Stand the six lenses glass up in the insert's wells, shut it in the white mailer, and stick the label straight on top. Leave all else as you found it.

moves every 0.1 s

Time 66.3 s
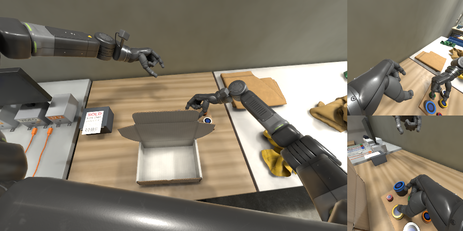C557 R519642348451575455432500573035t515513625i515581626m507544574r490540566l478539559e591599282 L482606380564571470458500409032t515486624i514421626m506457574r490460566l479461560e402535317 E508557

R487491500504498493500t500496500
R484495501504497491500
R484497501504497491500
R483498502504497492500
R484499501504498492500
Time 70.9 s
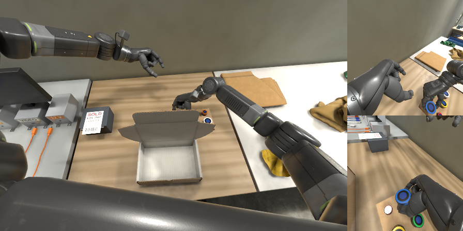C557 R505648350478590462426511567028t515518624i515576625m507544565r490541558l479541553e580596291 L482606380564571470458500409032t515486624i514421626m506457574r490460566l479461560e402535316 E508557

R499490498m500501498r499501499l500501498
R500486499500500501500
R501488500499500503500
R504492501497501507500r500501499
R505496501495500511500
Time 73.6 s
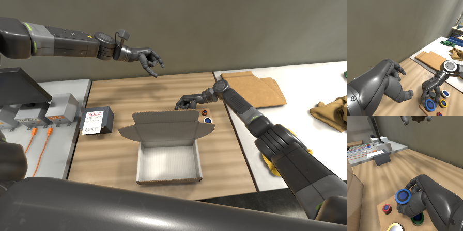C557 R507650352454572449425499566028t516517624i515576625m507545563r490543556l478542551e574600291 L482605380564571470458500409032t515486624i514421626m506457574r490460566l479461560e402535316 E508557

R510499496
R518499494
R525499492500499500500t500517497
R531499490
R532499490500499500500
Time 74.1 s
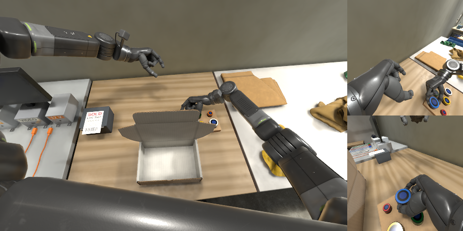C557 R516650349454572449425499566028t515518624i516577625m507545563r490543556l478542551e581601287 L483605380564571470458500409032t515486624i514421626m506457574r490460566l479461560e402535316 E508557

R533499490e520497492
R531499490500499500500e519497493
R527499491e516497495
R520499493500499500500
R513499496
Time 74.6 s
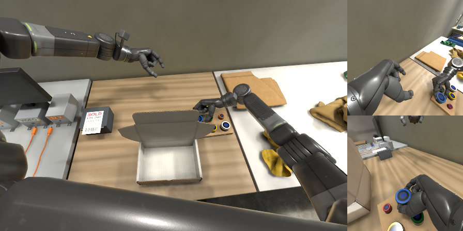C557 R529650345454572448424499565028t515518624i515577625m507545563r490543556l478542551e589600283 L482606380564571470458500409032t515486624i514421626m506457574r490460566l479461560e402535316 E508557

Rt501512498i501485498
R503498499t500504500i500495500
Rt500499500i500501500
Rt500498500
Rt500498500i500501500
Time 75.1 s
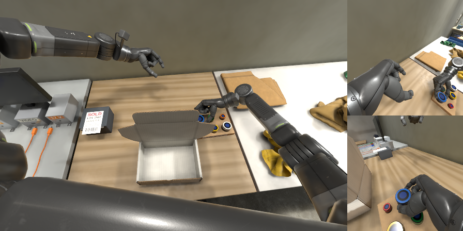C557 R530650345455572448424499565030t515517625i515580626m507545563r490543556l478542551e590600283 L482606380564571470458500409032t515486624i514421626m506457574r490460566l479461560e402535316 E508557

Rt500497500i500501500
Rt500494500i500503500m500499502r500499501l500499501
Ri500503500m500499505r500499502
R501497499i500503500m500498507r500498506l500499504 L499499499
R501490499i500500499m500499507r500499504l501499504 L491499500
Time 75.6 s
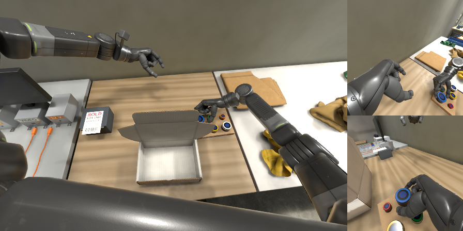C557 R530650345455572448424499565037t515511624i515584626m507544567r490542558l478541552e590600283 L482606380564571470458500409032t515486624i514421626m506457574r490460566l479461560e402535316 E508557

R502481501t500496500i500502500m500500506r500499503l501499506 L481499502
R506475503500503500500t500491500i500507500r500498503 L470498503
R512473505499508500500t500486500i500513500m500500503r500498503l500499504 L462498504
R520473507499513500500t500483499i500515499r500499503l500500502 L463498504
R524473509499517500500t500485498i500515498 L470499503
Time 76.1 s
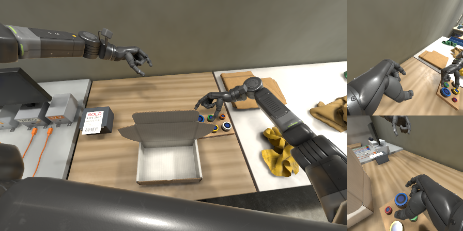C557 R534640347451572451429500570053t515500625i515594626m507543574r490539563l478539559e597597280 L469605382564571471458500409032t515486624i514421626m506457574r490460566l479461560e396537313 E508557

R528472510500518500500r500501501 L483499501
R529472509500518501500r500501501
R530471509500518501500r500501501 L500498499
R530472509499519501500r500500501
R531472509499519500500r500500501
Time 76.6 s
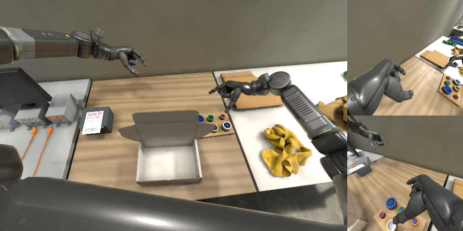C557 R549624353436571471458500591071t515488623i515606624m507543574r490540565l478539559e610592271 L462605383564571470458500409032t515486624i514421626m506457574r490460566l479461560e394537312 E508557

R530473508500518500500e521484485
R531474509500518500500e520483486
R531475510500518500500
R531476510500517501500
R530476510500517501500
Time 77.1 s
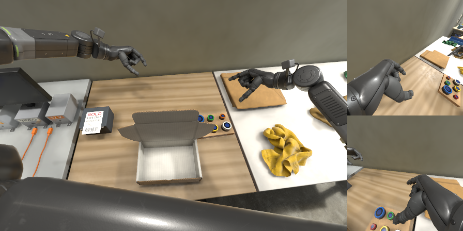C557 R563613359431571490486500599071t515488623i515606624m507543574r490540566l478539559e619584263 L462605383564571470458500409032t515486624i514421626m506457574r490460566l479461560e394537312 E508557

R525480509500514500500
R519485507500511500500
R510492504500506500500
R504497501
hold
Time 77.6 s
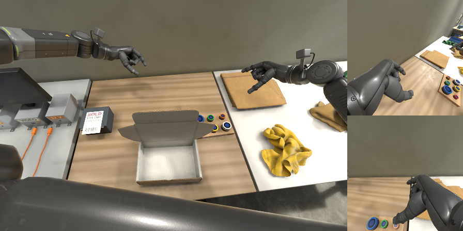C557 R573605364429571504506501600071t515488623i515606624m507543574r490540566l478539559e622581261 L462605383564571470458500409032t515486624i514421626m506457574r490460566l479461560e394537312 E508557

hold
hold
hold
R499499499
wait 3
B495500503
B483499509
B469498517
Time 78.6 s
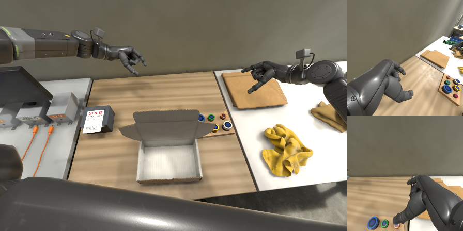C557 R573606363429571503505501600071t515488623i515606624m507543574r490540566l478539559e622580258 L462606382564571470458500409032t515486624i514421626m506457574r490460566l479461560e394537309 E508557

B458497523
B448496528
B442495531
B440495532
B443495530
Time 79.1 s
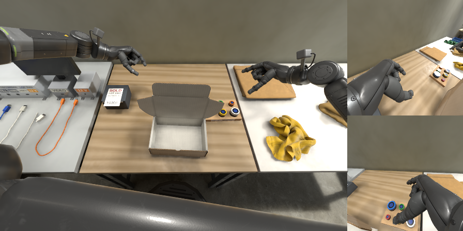C557 R573605363430571504505500600071t515488623i515606624m507543574r490540566l478539559e622580259 L462605382564571471458501409032t515486624i514421626m506457574r490460566l479461560e393537307 E508557

B448495528
B457496524
B468498518
B480499511
hold
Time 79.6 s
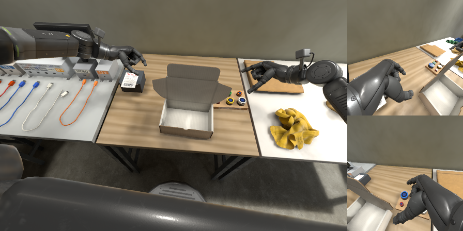C557 R573605364430571504506500600071t515488623i515606624m507543574r490540566l478539559e622581263 L462605384564571471458501409032t515486624i514421626m506457574r490460566l479461560e395538314 E508557

hold
hold
hold
hold
hold
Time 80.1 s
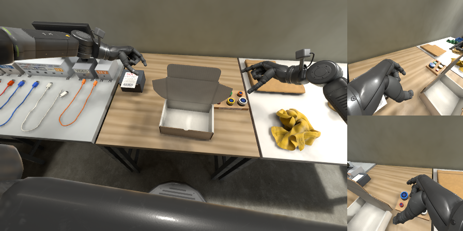C557 R573606363429571503505501600071t515488623i515606624m507543574r490540566l478539559e622581260 L462606383564571470458500409032t515486624i514421626m506457574r490460566l479461560e394537311 E508557

hold
hold
hold
hold
hold
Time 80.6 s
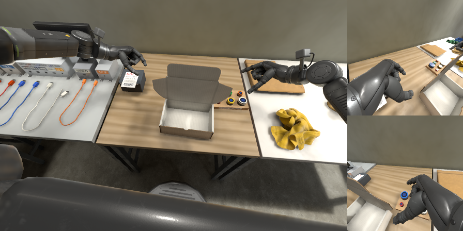C557 R573605364429571503505501600071t515488623i515606624m507543574r490540566l478539559e622581261 L462605383564571470458500409032t515486624i514421626m506457574r490460566l479461560e394537312 E508557

hold
hold
hold
hold
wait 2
Rt500496499i501505498m499502506r500500502
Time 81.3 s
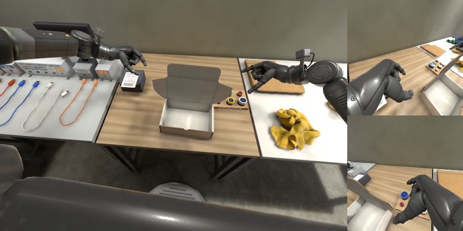C557 R573605364429571503505501600071t515488623i515606624m507543574r490540566l478539559e622581261 L462605383564571470458500409032t515486624i514421626m506457574r490460566l479461560e394537312 E508557

Rt500488495i503513493m498515526r499501514l501497507
Rt500482489i505519488m497550540r497527543l499508531
Rt501481486i505519486m498572530r496570544l494544545
Rt500487489i503513489m499568509r497587522l489581521
Rt499493494i502507493r500565497l492574497
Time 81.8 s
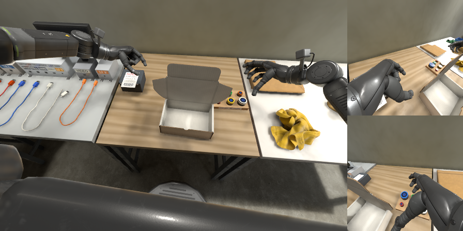C557 R573605364429571503505501600096t515466609i521627610m503611616r486600616l473579606e622581261 L462605383564571470458500409032t515486624i514421626m506457574r490460566l479461560e394537312 E508557

Rt497498497m501520493l496542482
Rr501509494l501513489
R500501500500500499500t501503502i500495504m500499503r500498503l502498503
R500508502501501497500t502508507i500489509m500490509r500491508l502493507
R499518506503502493500t502511509i500488510m500487510r500489509l502492508
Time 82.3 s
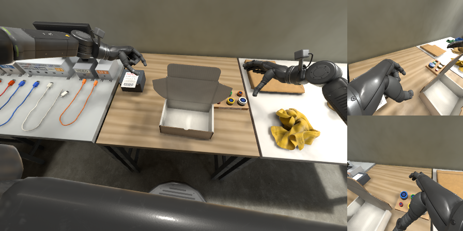C557 R573607364431572504506500600096t514467609i521625611m504626613r487626609l471617592e622581261 L462605383564571470458500409032t515486624i514421626m506457574r490460566l479461560e394537312 E508557

R498529510505503489500t501512508i500488509m500488508r500488508l501496503
R497538514506503485500t500508505i500494504m500494504r500495504l500496503
R497545516506503483500t500505503i500495502m500496502r500496503
R498547517507504482500t500502502i500498501m500499500
R498546516507504482500t500496498i500496502m500497501
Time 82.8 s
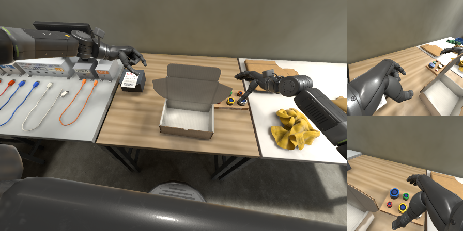C557 R573625371449585513509490599096t515479618i521613620m504614621r487615617l472608600e617587265 L462605383564571470458500409032t515486624i514421626m506457574r490460566l479461560e394537312 E508557

R498543515507504483500i500500501m500499500
R498535512506504487500t500502501
R498526508504503490500t500506502i500498500
R499512504t500502500i500500499m500501500
R500503501t500501500i500499500
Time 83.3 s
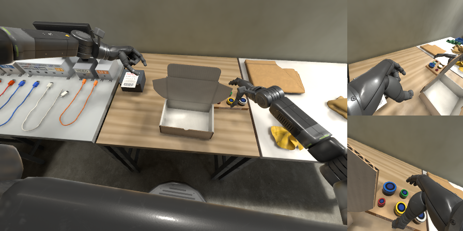C557 R573644378471593524511478597096t515481619i521610621m504613621r487614618l472608600e609595268 L462605383564571470458500409032t515486624i514421626m506457574r490460566l479461560e394537312 E508557

R501499499t500505502i500497501m500498501
Rt500513504i500493503m500496501
Rt500513504i500493503m500496501
Rt500495498i500505498m500502499
Rt500490497m500503499
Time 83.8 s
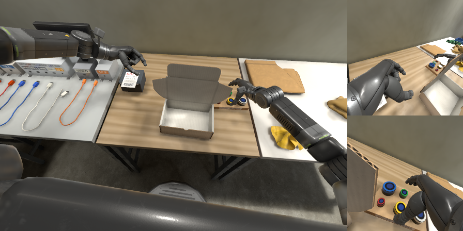C557 R573644378472593524511478597096t515491622i521606623m504610622r487614618l472608600e609595269 L462605383564571470458500409032t515486624i514421626m506457574r490460566l479461560e394537312 E508557

hold
hold
R501500499
R501506499
R501512500
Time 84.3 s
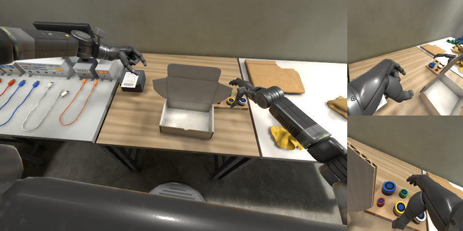C557 R573645378471593524511478597096t515481619i521613620m504613621r487614618l472608600e608595269 L462605383564571470458500409032t515486624i514421626m506457574r490460566l479461560e394537312 E508557

R500516499
R500516499501500499500t500502501i500498501m500499501r500497502l500495503
R500514499t500508504i500492504m500493504r500491504l500491506
R500510499t500511505i500489505m500489504r500488504l500489506
R501506499t500510504i500490504m500489503r500488502l500496502
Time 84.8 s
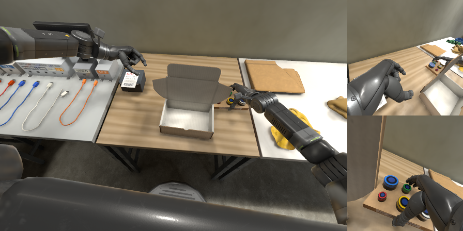C557 R573653379472593525511478597096t515486622i521606623m504607624r487606621l472599605e606598269 L462605383564571470458500409032t515486624i514421626m506457574r490460566l479461560e394537312 E508557

R500503499t500505502i500491502m500490501r500489501l500498501
Rt500499499i500502499m500499500r500498500l500502499
Rt500507501i499499500m500498500r500501500
Rt500518503i499494502m500495501
Rt500528504i499486504m500491501
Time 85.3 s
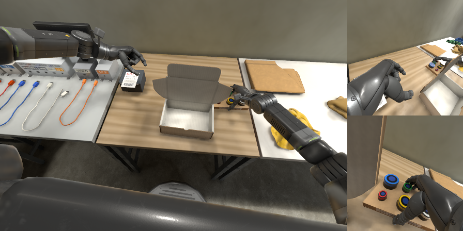C557 R573654379472593525511477597096t515488622i521606623m504603625r487600622l473599605e605598269 L462605383564571470458500409032t515486624i514421626m506457574r490460566l479461560e394537312 E508557

R501500499t500528504i499485504
Rm501490501
hold
hold
R501497500
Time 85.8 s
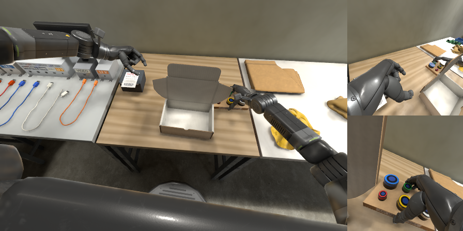C557 R573653379472593525511477597096t515489623i522605624m504603625r487600622l473599605e606598269 L462605383564571470458500409032t515486624i514421626m506457574r490460566l479461560e395537312 E508557

R501492500499500501500
R503485496
R507478489499500500500
R512474478499500499500t502525502e523487482
R517475466499500497500t502527504i499485503m501483500r500497500l500498501e528484473
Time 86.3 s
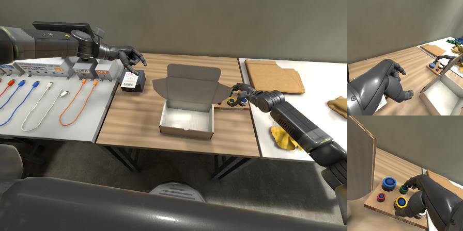C557 R576646374472593524511479597069t515510626i521593627m504595626r487600622l473599605e611595264 L462605383564571470458500409032t515486624i514421626m506457574r490460566l479461560e394537311 E508557

R520479457498500497500t501521497i500484499r500495500l500496502
R519479456499500498500t499490498i500498498m499496499r500490500l500492503
R515479455499500498500t499479497i500509497m500506499r500497500l500498501
R509478454498500498500m500508500
R499477454r500503500
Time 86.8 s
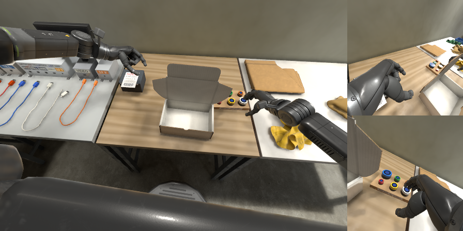C557 R584636352477595522510480597074t515503625i521592625m504592625r487593622l472595607e625585246 L462605383564571470458500409032t515486624i514421626m506457574r490460566l479461560e394537312 E508557

R487479457499501499500
R473482463
R461486472500502500500
R452490483500502501500e490520507
R448494492500502502500e483529517
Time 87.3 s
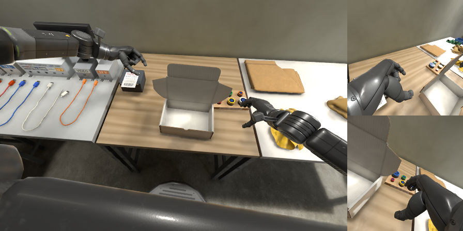C557 R569628336478595522513480597079t515499624i521594625m504594625r487595622l473596607e626585239 L462605383564571470458500409032t515486624i514421626m506457574r490460566l479461560e394537313 E508557

R448497498501502502500
R448499502
R447501504501501501500
R447501506501501502500
R448502508501502502500e460530528
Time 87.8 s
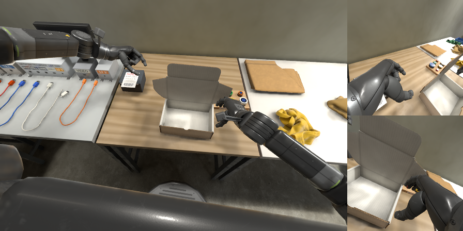C557 R542628337476594524516480596079t515499624i521594625m504594625r487595622l473596607e610603251 L462605383564571470458500409032t515486624i514421626m506457574r490460566l479461560e394537312 E508557

R450502509
R451503509501501502500
R454503510501501502500
R461503508
R470502506501501501500e474507514
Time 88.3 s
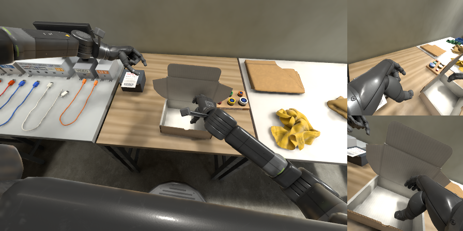C557 R518629342474593526519479596080t515499624i521594625m504594625r487595622l473596607e589614264 L463605383564571470458500409032t515486624i514421626m506457574r490460566l479461560e395537312 E508557

R483501504
hold
hold
hold
hold
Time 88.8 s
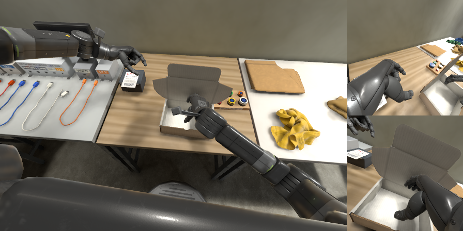C557 R514630344474593527520478596080t515499624i521594625m504594625r487595622l473596607e586615266 L463605383564571470458500409032t515486624i514421626m506457574r490460566l479461560e395537312 E508557

hold
R501500498m500499500r500499500
R507503493499500500500t500495500i500506500m500505500r500505500l500504498
R515506487498500500500t500490499i500510500m500511500r500509500l499508496
R526510480496501501500t500485497i500515497m500516498r500514498l499512493
R535513477495501501500t500486495i500513495m500514496r500515496l500509494
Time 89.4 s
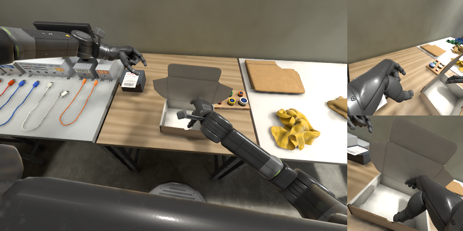C557 R519633339473593524521481596096t515490623i521605624m504605625r487604621l472602603e591615261 L463605383564571470458500409032t515486624i514421626m506457574r490460566l479461560e395537312 E508557

R544513478495501501500i500508496m500509496
R550510483495501501500l500504497e544479472
R554506491495500502500
R556502499495500501500
R555498509496500501500
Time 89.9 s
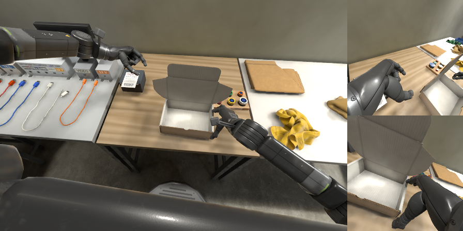C557 R541638332472594516522490597096t515481619i521609623m504613621r487614618l473605602e611604247 L462605383564571470458500409032t515486624i514421626m506457574r490460566l479461560e395538312 E508557

R553495517498499501500
R550494526
R545494532501498500500l499504497
R539495539502498499500
R533497543503498499500
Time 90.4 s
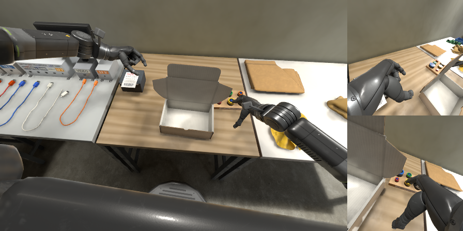C557 R569636346471595514519492598096t515481619i521609623m504613621r487614618l473606601e620592248 L462606383564571470458500409032t515486624i514421626m506457574r490460566l479461560e394538312 E508557

R524502547504497499500e494497527
R516506550506497499500
R506511549507496499500l499504497
R498516543507496499500
R493517533506497498500
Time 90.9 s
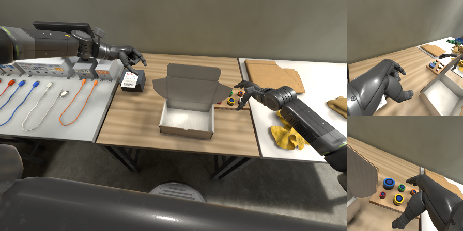C557 R576639369471594520513484598096t515481619i521609623m504613621r487614618l473607601e614593263 L462605383564571470458500409032t515486624i514421626m506457574r490460566l479461560e394537312 E508557

R492514523505498499500
R494508511503499499500l499504497
R497502503
hold
Rl499504497
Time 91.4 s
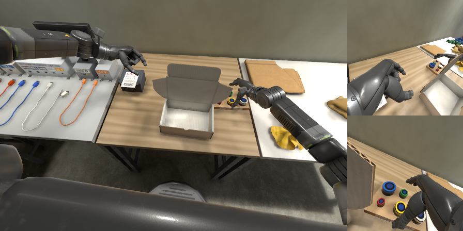C557 R574644378472593524510478597096t515481619i521609623m504613621r487614618l473608600e609595268 L462605383564571470458500409032t515486624i514421626m506457574r490460566l479461560e394537312 E508557

hold
R500503499
R500510499
R500516499
R500517499
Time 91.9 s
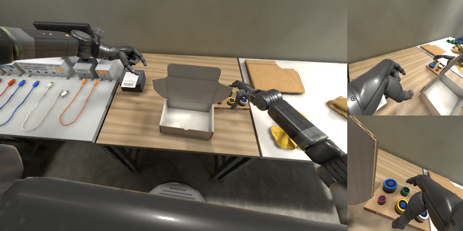C557 R574648378472593524510478597096t515481619i521609623m504613621r487614618l472610598e608597268 L462605383564571470458500409032t515486624i514421626m506457574r490460566l479461560e394537312 E508557

R500515499
R500513499
R500509499t500506503i500492502m500494503r500493503l500491506
R500505499t500511505i500486503m500489504r500488504l500487508
Rt500511505i500497501m500488503r500487503l500488507
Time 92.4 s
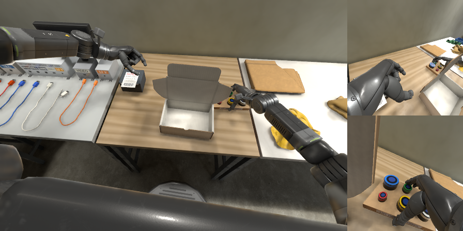C557 R574653379471593525511477597096t515485622i521604625m504606624r487605621l472600605e606599268 L462605383564571470458500409032t515486624i514421626m506457574r490460566l479461560e394537312 E508557

Rt500503501i500501500m500489502r500490501l500496502
Rt500498499l500497501
Rt500505502i500495502m500498501r500497500l500501500
Rt500516504i499488503m500495500l499502499
Rt500530505i499483504m500491500
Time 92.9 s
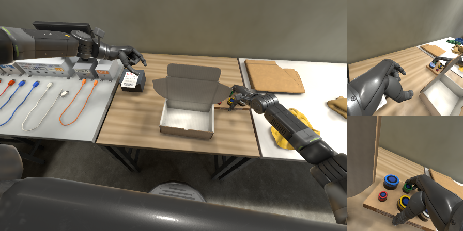C557 R574654378472593524510478597096t515487622i521605625m504602625r488598621l473595607e606599269 L462605383564571470458500409032t515486624i514421626m506457574r490460566l479461560e394537312 E508557

Rt501539504i499480504m500488500l499502499
R501502498i499480504
Rt502538504i499477504m501485501r500497500l500499501
Ri498476504m501484501l499501500
hold
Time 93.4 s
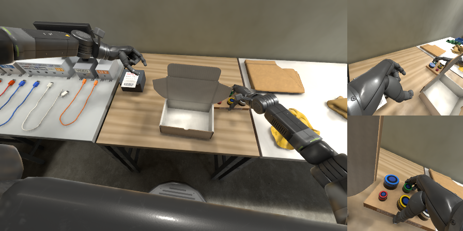C557 R574653378472593525510477597096t515489623i522604625m504602625r488595621l473595607e606599269 L462605383564571470458500409032t515486624i514421626m506457574r490460566l479461560e395537312 E508557

Ri498477504
hold
R501502499
R501500499l501500500
R501497499i497478504l500501500
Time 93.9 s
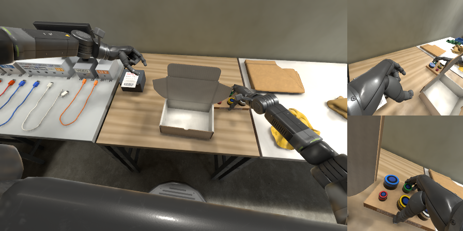C557 R574653378472593525510477597096t515489623i522604625m504602625r488595621l473595607e606599268 L462605383564571470458500409032t515486624i514421626m506457574r490460566l479461560e395537312 E508557

R501495499
R501493499t502537504
R501491499
R500489500t502536504m501484500
R500488500
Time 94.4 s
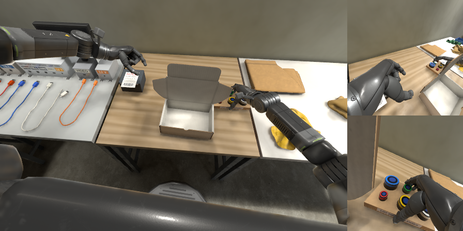C557 R574651378472593524510478597096t515490624i522601626m502602625r488595621l473595607e606598268 L462605383564571470458500409032t515486624i514421626m506457574r490460566l479461560e394537311 E508557

Ri498479503m502484500
R500494499i497482503m503483500
hold
hold
R500496499501500500500i497482502
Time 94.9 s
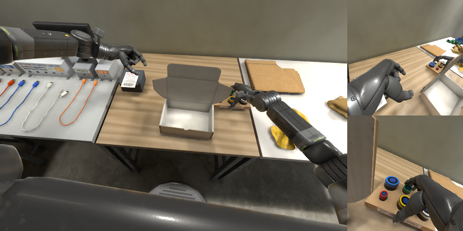C557 R574650378472593524511479597096t515490624i522600626m501602625r488595621l473595607e607598268 L462605383564571470458500409032t515486624i514421626m506457574r490460566l479461560e394537311 E508557

Rm504482500
Rt501536503i497483502
Rt500536504
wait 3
R500500498503500501500i496483503m505482500
R500502497505500501500
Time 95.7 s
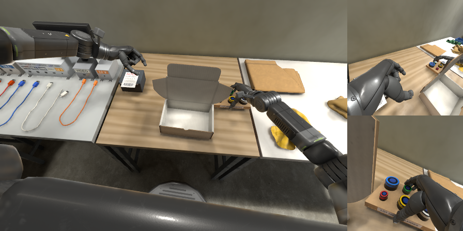C557 R574650378471593525511478597096t515490624i522599626m502603625r488595621l473595607e607598267 L462605383564571470458500409032t515486624i514421626m506457574r490460566l479461560e394537311 E508557

R500504496506500501500i496484502m505480500
R500504496506500501500m504480500
R500503497504500501500
R500502498502500501500t500526504i497488502m502485500
R500501499t500509502i499496501m501495500l500501500
